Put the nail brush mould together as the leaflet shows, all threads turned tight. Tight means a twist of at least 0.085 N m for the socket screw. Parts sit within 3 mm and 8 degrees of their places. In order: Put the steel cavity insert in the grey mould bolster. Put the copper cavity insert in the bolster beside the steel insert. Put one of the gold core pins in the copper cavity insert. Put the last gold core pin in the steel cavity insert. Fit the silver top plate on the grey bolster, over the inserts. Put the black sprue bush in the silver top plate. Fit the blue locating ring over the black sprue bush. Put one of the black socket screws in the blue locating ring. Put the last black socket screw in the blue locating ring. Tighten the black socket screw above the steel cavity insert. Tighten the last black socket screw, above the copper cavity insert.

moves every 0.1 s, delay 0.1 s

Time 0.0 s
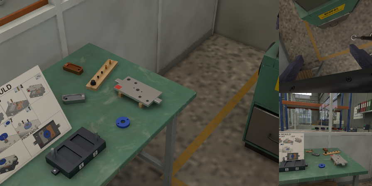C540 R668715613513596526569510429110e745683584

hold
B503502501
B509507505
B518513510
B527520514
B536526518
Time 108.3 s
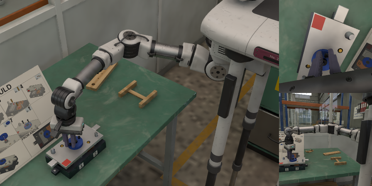C540 R436762490500600500400500502015e489696563

R500500500500494500500
R499501500500522500500
R498501500499545500500
R498500501499556499500
R497500501499558499500
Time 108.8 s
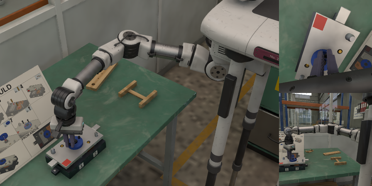C540 R436762490500600500401500514009e489695562

R498500502499558500500
R498500502499558500500
R498500503499558500500
R499500503499554500510
R499500502500535500506
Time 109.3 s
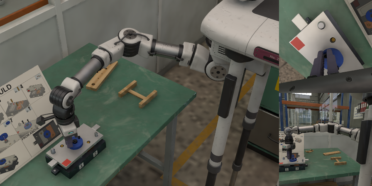C540 R435762491500600500475500597009e490692562

R499500501500510500500
R500500499500479500500
R501500498501455500500
R501500497501444500500
R502500497501442500500
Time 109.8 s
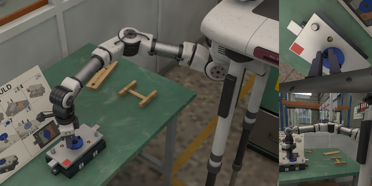C540 R435762491500600500463500593015e489693562

R503500498501442500500
R503501499501442501500
R503500499501442500500
R503500499501446500485
R501500500500465500500
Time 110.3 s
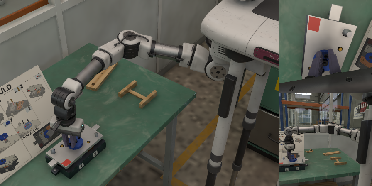C540 R436761490500600500400500502015e489696562

R500500501500490500500
R499500500500521500500
R498500499499545500500
R498500500499556500500
R497500501499558500500
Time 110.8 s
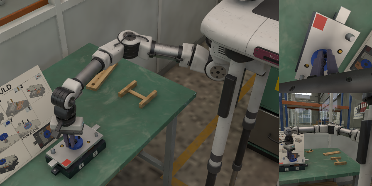C540 R436762490500600500401500514009e489696563

R498500502499558500500
R498500502499558500500
R498500502499558500500
R498500503499554500510
R499500502499535500506
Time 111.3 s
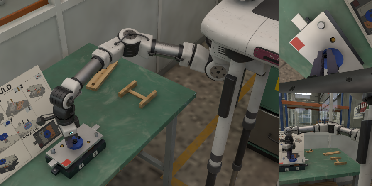C540 R435762491500600501475499597009e489693562

R499500501499510500500
R500500499500479500500
R501500498501455500500
R502500497501444500500
R502500497501442500500
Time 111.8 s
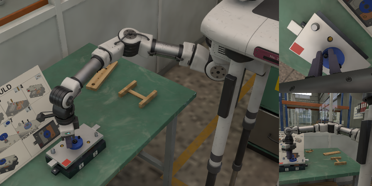C540 R435762491500600500463500593015e489693562

R502500498501442500500
R502500498501442500500
R503500499500442500500
R503500500500446500486
R502500501501465500500
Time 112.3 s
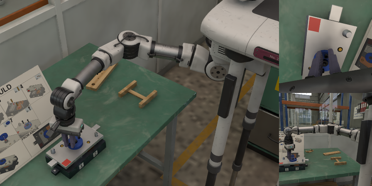C540 R436762490500600500401500512015e489696562

R501500500500490500500
R499500499499521500500
R498500500499545500500
R498500500499556500500
R497500501499558500500
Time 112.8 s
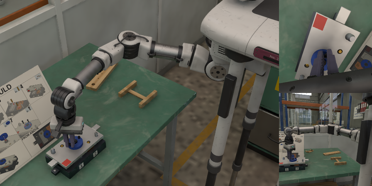C540 R436762490500600500401500514009e489696563

R498500501499558500500
R498500502499558500500
R498500502499558499500
R498500503499554499510
R499500502499535500506
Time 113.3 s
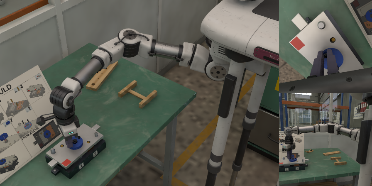C540 R435762491500600500475500597009e489693562

R500500501500510501500
R500500499500479500500
R500500498501455500500
R501500497501444500500
R502500497501442500500
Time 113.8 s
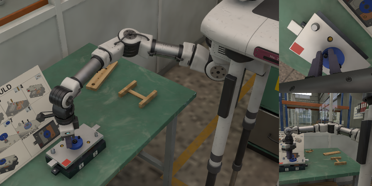C540 R434762491500600500463500593015e489694562

R503500498501442500500
R503500499501442500500
R503500499500442500500
R503501500500446500485
R502500500500466501500
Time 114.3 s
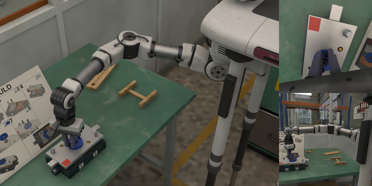C540 R436762490500600500401500512015e489696562

R500500500500486500500
hold
hold
hold
hold
hold
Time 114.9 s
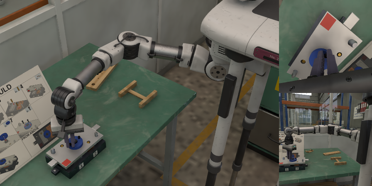C540 R436762490500600500402500480008e489697563

R500500500500524500500
R498500500500548500500
R498500500499557500500
R498500501499558500500
R498500502499558500500e501492499
